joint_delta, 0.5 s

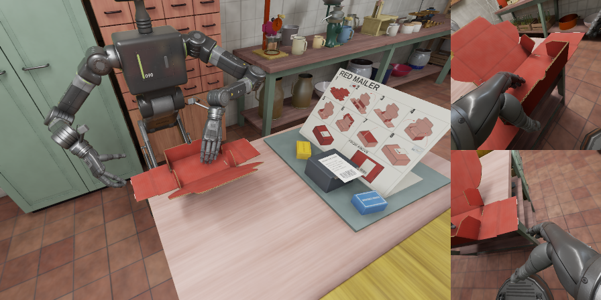R joints -3 48 5 115 72 -66 55, 400 -268 827, -5 80 -60, 88 -25 -41, 96, tips 15 -13 123, 21 104 125, 4 106 125, -12 107 121, -28 103 103. L joints 60 40 -69 110 51 -57 42, 469 53 838, -8 -22 -97, -87 48 -4, 96, tips 16 8 123, 21 -106 124, 4 -106 125, -12 -107 121, -28 -105 102. Torso joints 259. Base. Camera 1175 -182 1430, -71 33 -62, 45 89 -4

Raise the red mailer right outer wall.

R587480433524471483540500t500501500i500502500m499500500r500501500l499501500 L501488486474537480485488t500500500i500499500m500520503r500500500l500500500
